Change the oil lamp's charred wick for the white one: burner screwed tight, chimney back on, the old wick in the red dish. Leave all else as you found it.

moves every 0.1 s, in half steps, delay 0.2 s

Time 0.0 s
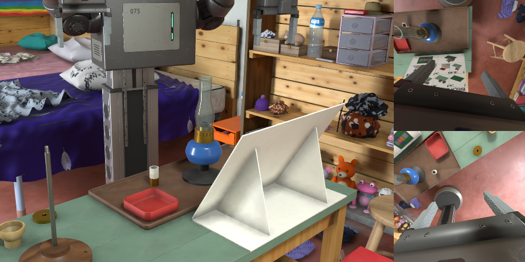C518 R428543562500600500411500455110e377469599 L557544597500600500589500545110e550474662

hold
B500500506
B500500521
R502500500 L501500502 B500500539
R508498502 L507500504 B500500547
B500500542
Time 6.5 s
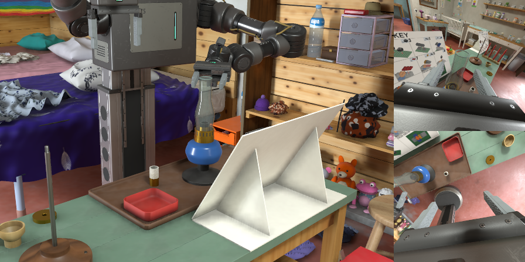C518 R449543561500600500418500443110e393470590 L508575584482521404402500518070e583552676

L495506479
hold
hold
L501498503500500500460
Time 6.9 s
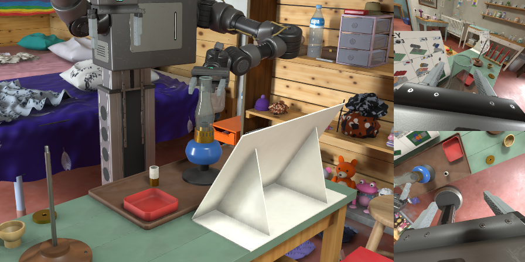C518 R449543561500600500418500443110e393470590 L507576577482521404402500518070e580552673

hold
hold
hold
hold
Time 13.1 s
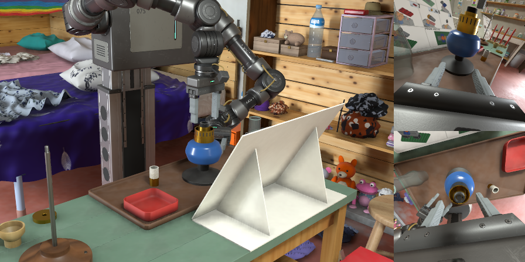C518 R508598582500600500430500429076e450505582 L512630604482516403402500518064e573599705

hold
hold
hold
R498518499 L495502479
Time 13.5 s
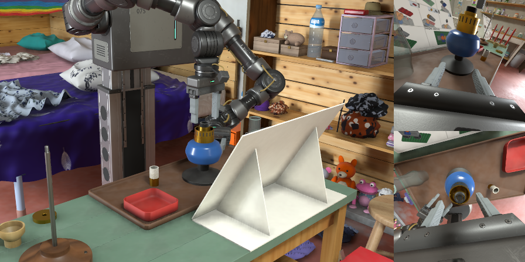C518 R508598582500600500430500429076e450505582 L512630604482516403402500518064e573599705

R497536497 L492506454
R498550495 L488510431
R500552496 L486512420
R500548500 L483510425
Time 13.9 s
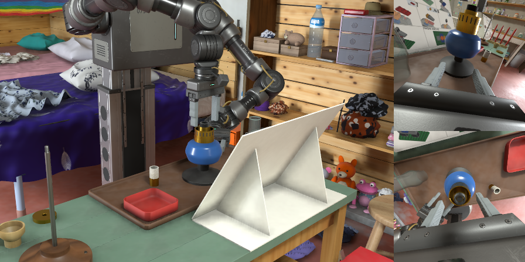C518 R507603581500600500430500429076e451509581 L511631598482516403402500518064e570599699

R499536502e501540492 L489508440e472496451
R501518503e498528493 L492506454
L495506464500500500460
L495504479500500500460
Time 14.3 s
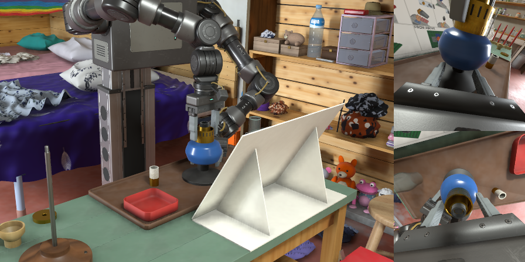C518 R507612581500600500430500429076e452517580 L508634583482515403402500518064e563598689

L497502490500500500460
L499500497500500500463
L501500498
hold
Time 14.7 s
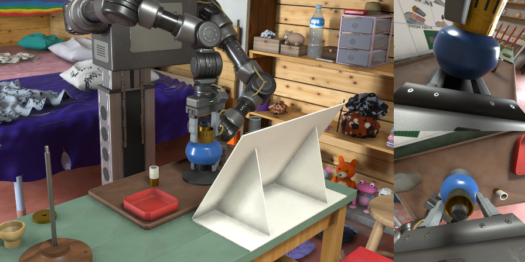C518 R508612581500600500430500429076e452517580 L507634579482515403402500518038e561599687

hold
hold
hold
hold
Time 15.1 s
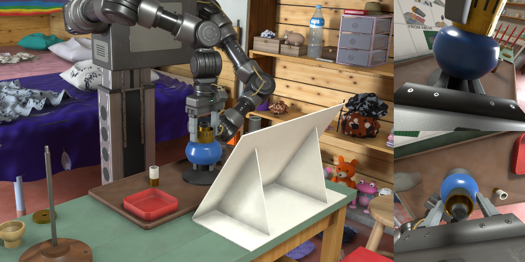C518 R507612581500600500430500429076e452517580 L507634579482515403402500519036e561599687

hold
R501502496
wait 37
R503502497500500500492
R504502495500500500460
R504502495502500501460
R503502497502500501460
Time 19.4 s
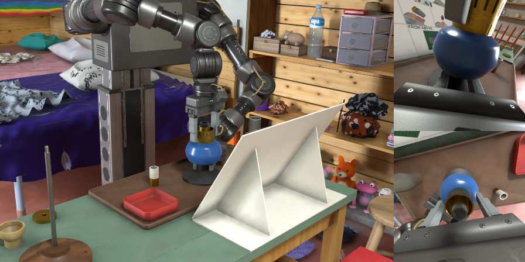C518 R508612581500600499430500429071e452517580 L507634579482515403402500519036e561599687

R501502498500500500460
R501502498500492500490
R501502498500454500490
R501502498500412500490
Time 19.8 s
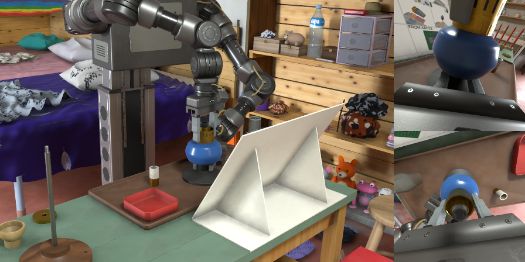C518 R508612581500600500431500428058e452517580 L507634579482515403402500518036e561599687

R501502498500390500500e510472512
R501502496499388502500
R500502496499390502500
R500502496500388500500e504490506
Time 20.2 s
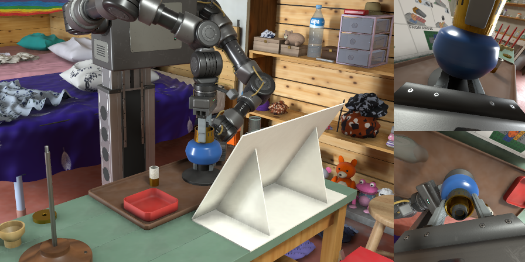C518 R508612581500600500495500400058e453512582 L507634579482515403402500518036e561599687

R500502496500390500500e500500500
R500502496500388500500
R500502496500388500500e502500501
R500504496498388499500
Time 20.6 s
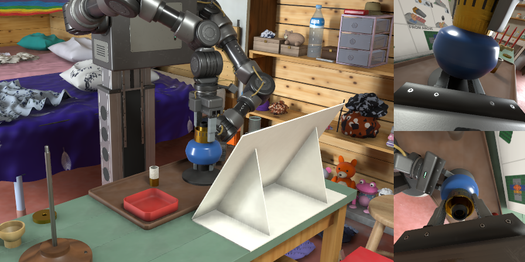C518 R508612581500600501577500436057e454510583 L507634579482515403402500518036e561599687

R500504496498390499500e502502501
R502504494498388499500e501506498
R502504494500388500500e502502501
R502504494498388499500e502502501
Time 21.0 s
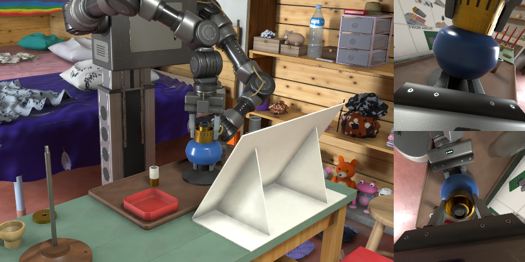C518 R508611581500600501600500503057e454510582 L507634579482515403402500518036e561599687

R502504494498390499500e502502501
R502504494498390499500e504502501
R504504495498390499500e502502501
R504504495498390499500e502502501
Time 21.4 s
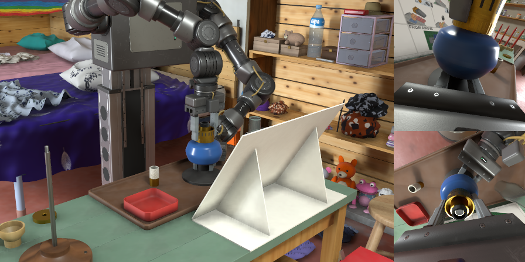C518 R507611581500600501566499576058e454510583 L507634579482515403402500518036e561599687

R503504497498388499500e501506498
R503504497498388499500
R503504497498388499500e504502501
R505504498498388499500e501510498
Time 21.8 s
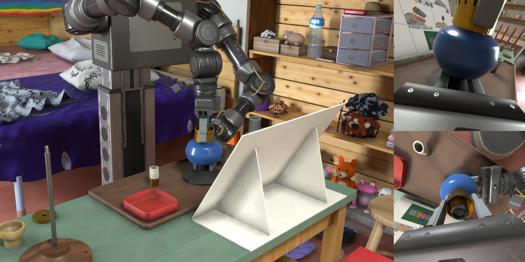C518 R507611581500600501489499599057e454510583 L507634579482514403402500518036e561599687

R505504498498388499500e501508498
R505504498498390499500e502502501
R504504500500388500500
R504504500500394500500
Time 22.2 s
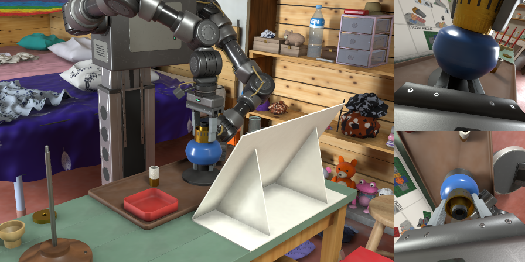C518 R507611581500600500420500560058e454510582 L507634579482514403402500518036e561599687

R504504500500434500500
R504504500500476500500
hold
hold
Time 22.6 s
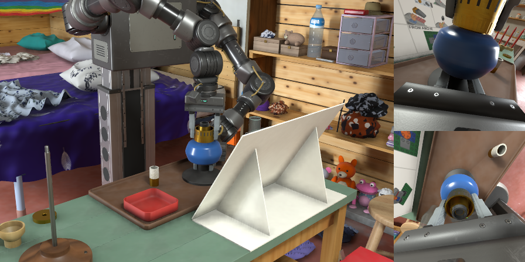C518 R507611581500600500401500514057e455508584 L507634579482514403402500518036e561599687

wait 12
R503504499500500500515
hold
hold
R503502499500502500500
R503502499500526500500
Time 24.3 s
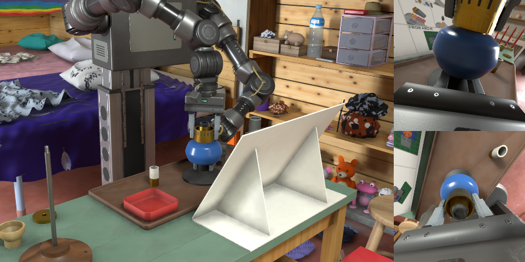C518 R508612581500600500401500513072e455508584 L507634579482514403402500518036e561599687

R503502497500570500500
R501502496500602500500
R501502496500612500500
R503502499500612500500
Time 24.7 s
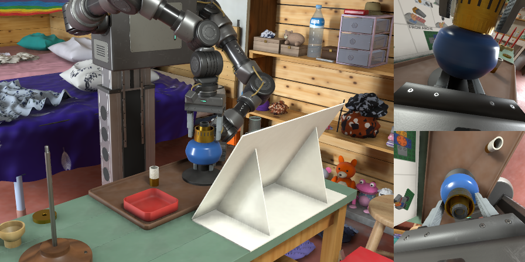C518 R508611581500600500411500546072e454511582 L507634579482514403402500518036e561599687

R501502498500614500500
R501502498500614500500
R501504498500614500500
R503504499500612500500
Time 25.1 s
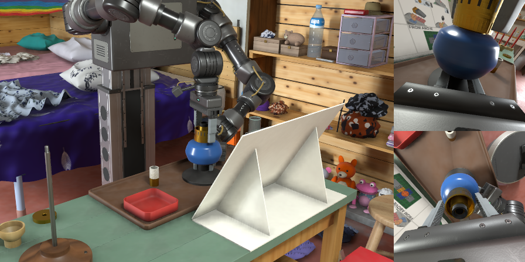C518 R508611581500600500474500597072e452517580 L507634579482514403402500518036e561599687

R503502499500614500500e496520494
R501502498500612500500e497506497
R503500499500612500500e498498499
R501502498500614500500e500498500
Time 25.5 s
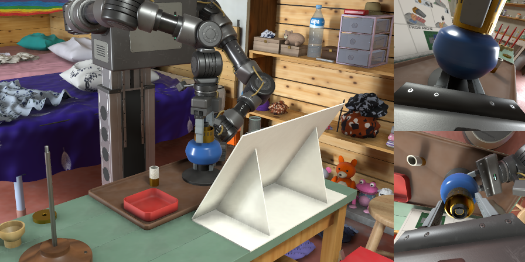C518 R508612581500600500554500584072e451521578 L507634579482514403402500518036e561599687

R502502501500612500500e500500500
R503502499500612500500e498500499
R502502501500614500500e500502500
R503500499500614500500e500500500
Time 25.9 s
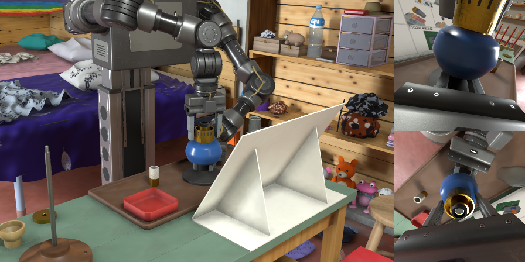C518 R508612581500600500599500517072e451521578 L507634579482514403402500518036e561599687

R501502498502612501500e503492503
R501502498502614501500
R503500499500612500500e500500500
R501502496500614500500e500500500
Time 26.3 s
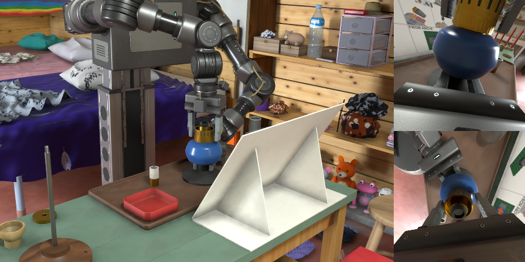C518 R508611581500600500572500430072e451521578 L507634579482514403402500518036e561599687

R501502498500612500500e500498500
R501502498500588500500
R503502499500546500500e500500500
hold
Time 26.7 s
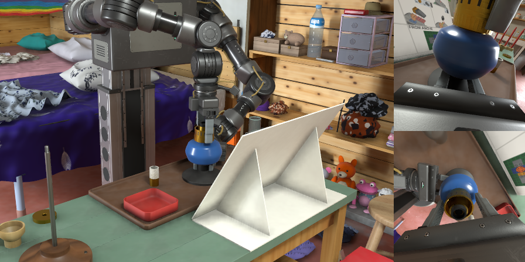C518 R508611581500600500508500400072e451521578 L507634579482514403402500518036e561599687

hold
R501500498502498501460
R501502498502500501460
R501502498500500500460
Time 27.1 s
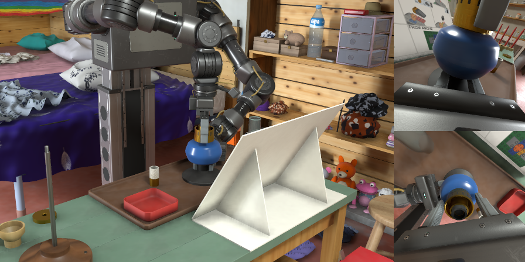C518 R508612581500600500497500400072e451520578 L507634579482514403402500518036e561599687

R501502496500500500460
R501502496500500500490
R501502496500500500490
R501502496500474500490
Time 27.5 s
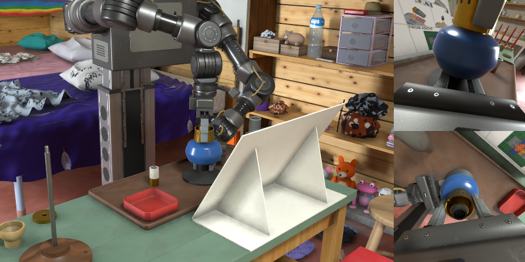C518 R508611581500600501497501400057e451521578 L507634579482514403402500518036e561599687

R503502497500430500500
R503502497498398499500e507474509
R501500496498386499500
R501500496498388499500
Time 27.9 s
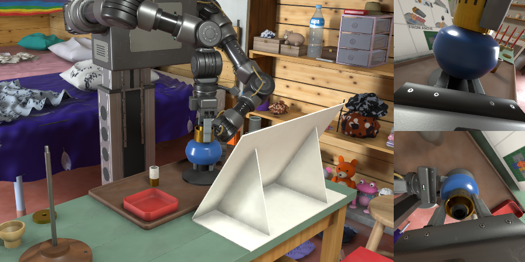C518 R508611581500600501539500408057e451518579 L507634579482514403402500518036e561599687

R501500496498386499500e511468515
R501500496498386499500
R501500496498386499500
R503500497500386500500e504488506
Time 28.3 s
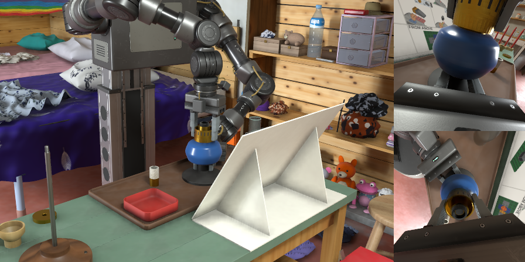C518 R508611581500600500594500467057e453512582 L507634579482514403402500518036e561599687

R503500497500386500500e503496503
R503500497498388499500e501496503
R501498496498388499500e500500500
R503498497500384500500
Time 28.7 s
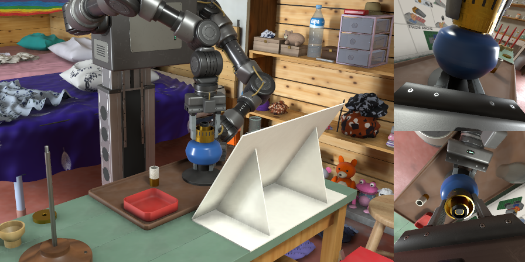C518 R508611581500600500588500548057e454510583 L507634579482514403402500518036e561599687

R503498497500386500500e502500501
R503498497500388500500e497506497
R503498499498388499500
R503498499498386499500e500498500
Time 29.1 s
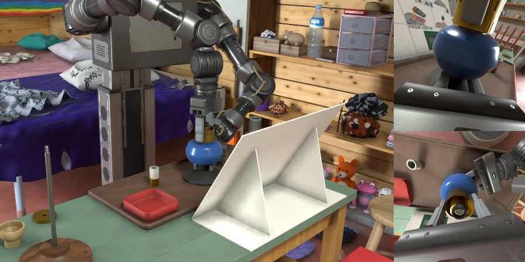C518 R508611581500600501523500597057e454510583 L507634579482514403402500518036e561599687

R503498499500386500500e498498499
R503498499500386500500e498498499
R503496499500386500500e498500499
R503496499500386500500
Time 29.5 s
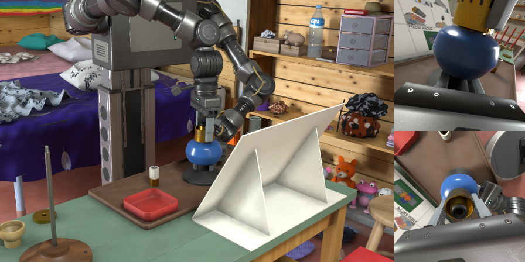C518 R508611581500600500443500582057e454510583 L507634579482514403402500518036e561599687

R503496499500386500500
R503496499500412500500
R502496501500458500500
hold
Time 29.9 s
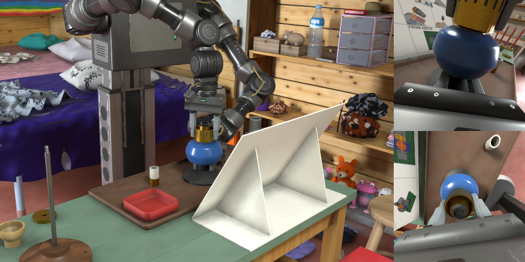C518 R508611581500600500402500519057e455507584 L507634579482514403402500518036e561599687

hold
R502496501500500500500
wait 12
R502496501500500500515
hold
hold
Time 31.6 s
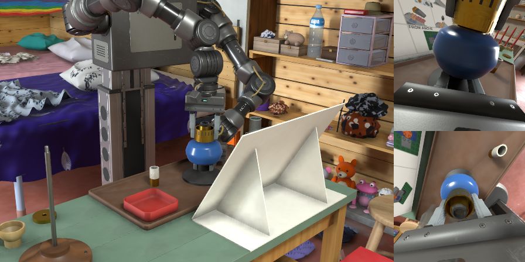C518 R508611581500600500401500514057e455507585 L507634579482514403402500518036e561599687

hold
hold
hold
R499502497500524500500
R501502498500568500500
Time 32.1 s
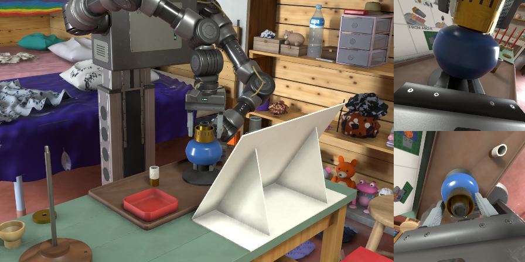C518 R508610581500600500401500514072e455506585 L507634579482514403402500518036e561599687

R500502500500602500500
R500502500500612500500
R501502498500614500500
R503500499500614500500
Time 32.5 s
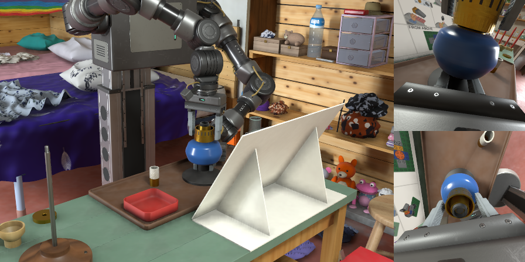C518 R508611581500600500422500563072e453511582 L507634579482514403402500518036e561599687

R500500500500614500500
R500502500500614500500
R501502498500612500500
R503502499500612500500
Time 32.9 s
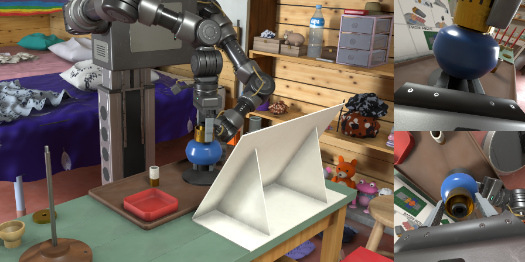C518 R508611581500600500495500600072e451517579 L507634579482514403402500518036e561599687

R502500501500612500500e499508497
R502502501500612500500e502502501
R500500500500612500500e503492503
R500502500500614500500
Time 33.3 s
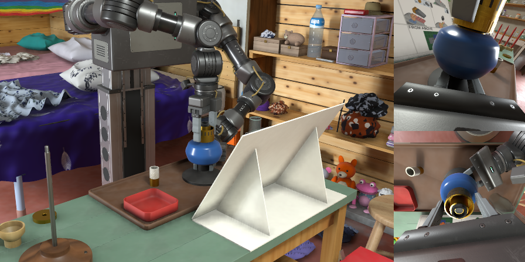C518 R508611581500600500570500571072e451520578 L507634579482514403402500518036e561599687

R503500499500612500500e500500500
R501502498502612501500e500498500
R501500498500614500500e500498500
R502502501500614500500e500500500
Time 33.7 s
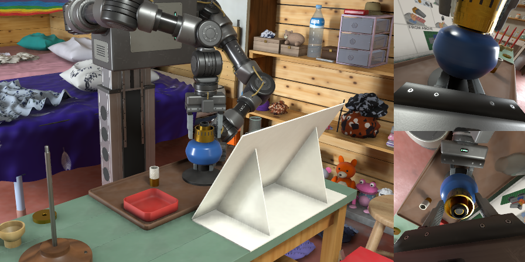C518 R508611581500600500599500485072e451520578 L507634579482514403402500518036e561599687

R502502501500612500500e500502500
R502500501500612500500e498500499
R500500500500614500500e500500500
R501502498500614500500e503494503
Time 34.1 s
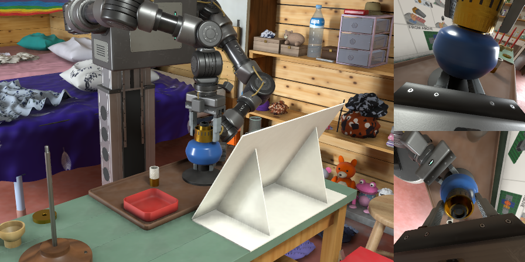C518 R508611581500600500564500423072e451520578 L507634579482514403402500518036e561599687

R501502498500590500500
R503500499502544501500
R501502498
R501502498500500500500
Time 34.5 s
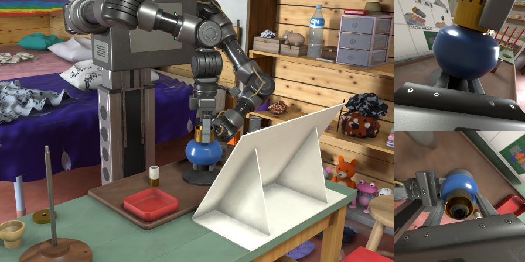C518 R508611581500600500498500400072e451520578 L507634579482514403402500518036e561599687

R500502500500500500460
R501500498500500500460
R501500498500500500460
R501500498500500500460
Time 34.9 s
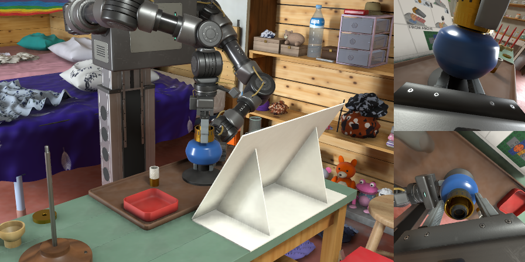C518 R508611581500600500497500400067e451521578 L507634579482514403402500518036e561599687

R501500498500500500490
R501500498500500500490
R501500498500474500490e503488503
R501500498500430500500
R501500498500398500500
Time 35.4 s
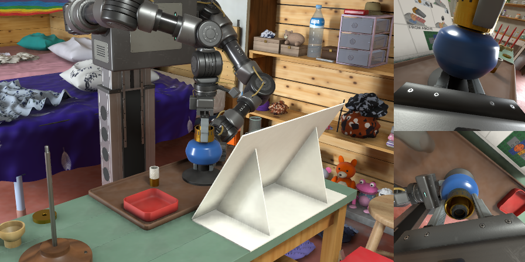C518 R508611581500600500498500400057e451520579 L507634579482514403402500518036e561599687

R501500498500388500500e508470512
R501500498500386500500
R501500498498388499500
R501500498498386499500
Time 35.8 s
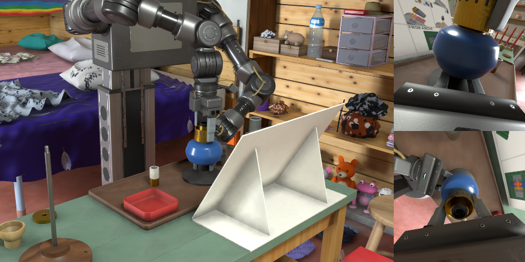C518 R508611581500600501566500425057e452514581 L507634579482514403402500518036e561599687

R501498498500386500500
R501498496500386500500e505484508
R501498498498386499500e501494503
R501498498498386499500
